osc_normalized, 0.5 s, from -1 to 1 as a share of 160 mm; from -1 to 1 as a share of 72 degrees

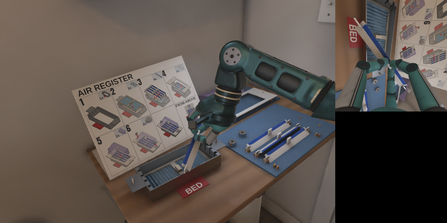R 395 182 143, 58 23 -78, 81 -28 52, 7, tips 0 -16 152, 3 2 150, -13 8 152. Base. Camera -96 422 525, 83 -27 -49, -37 -92 -12

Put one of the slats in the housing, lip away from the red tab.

[-0.099, 0.337, -0.164, 0.146, 0.164, -0.445, 1.00, -0.006, 0.009, -0.001, 0.006, 0.000, 0.002, 0.000, -0.006, 0.001, 0.000, 0.000, 0.000]
